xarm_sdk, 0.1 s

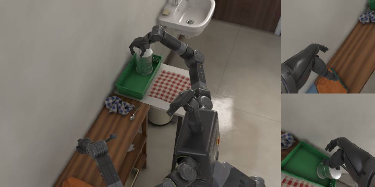R 533 -466 273, 8 -1 -100, 99 -8 8, 34, tips 15 23 124, 23 70 126, 6 74 125, -10 40 66, -22 39 60. L 552 247 222, 8 -4 -100, -86 50 -9, 96, tips 15 12 123, 23 -106 124, 7 -106 125, -10 -40 66, -22 -39 60. Base. Camera 34 998 1656, 21 -63 -75, -95 -31 -1
right.set_servo_cartesian([533.1, -465.9, 273.4, 175.1, 0.3, 85.1])
right.set_gripper_position(301)
right.move_thumb(15.1, 23.0, 124.4)
right.move_index(23.5, 70.3, 125.5)
right.move_middle(6.0, 73.7, 125.2)
right.move_ring(-9.7, 40.1, 66.2)
right.move_little(-21.5, 38.7, 60.0)
left.set_servo_cartesian([552.1, 247.0, 222.2, -175.0, 0.1, -119.8])
left.set_gripper_position(850)
left.move_thumb(14.9, 12.1, 122.8)
left.move_index(23.4, -105.7, 124.3)
left.move_middle(6.6, -106.3, 125.4)
left.move_ring(-9.9, -39.9, 66.3)
left.move_little(-21.6, -38.9, 59.8)
base.move(0.0, 0.0, 0.0)

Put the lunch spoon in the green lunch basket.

right.set_servo_cartesian([523.6, -415.9, 255.1, 176.2, -0.1, 85.1])
right.set_gripper_position(229)
right.move_thumb(15.0, 25.0, 124.4)
right.move_index(23.5, 65.3, 125.5)
right.move_middle(6.0, 68.7, 125.2)
right.move_ring(-9.8, 40.2, 66.1)
right.move_little(-21.4, 38.7, 59.8)
left.set_servo_cartesian([552.5, 247.0, 222.0, -175.0, 0.1, -119.8])
left.move_thumb(14.9, 12.2, 122.8)
left.move_index(23.4, -106.0, 124.5)
left.move_middle(6.5, -105.9, 125.5)
left.move_ring(-9.9, -40.2, 66.1)
left.move_little(-21.4, -38.9, 60.3)
base.move(0.1, 0.1, 0.0)
